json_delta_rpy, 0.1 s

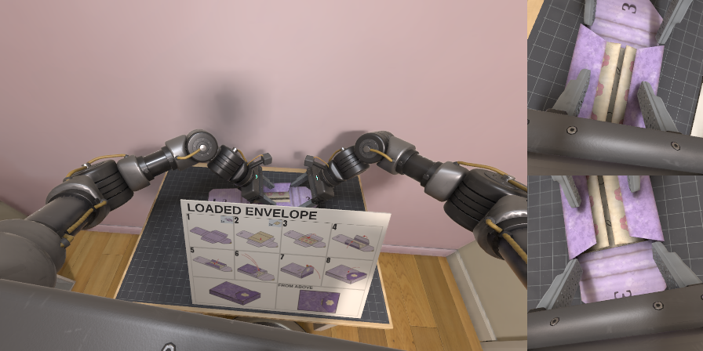R 541 -38 25, -12 61 -79, 98 19 0, 86. L 527 47 37, 11 -59 -80, -98 -19 0, 59. Base. Camera 124 11 672, 60 9 -80, 15 -99 0

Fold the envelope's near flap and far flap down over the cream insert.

{"right": {"position": {"x": -0.1, "y": 10.0, "z": 5.9}, "grip": 0.85}}
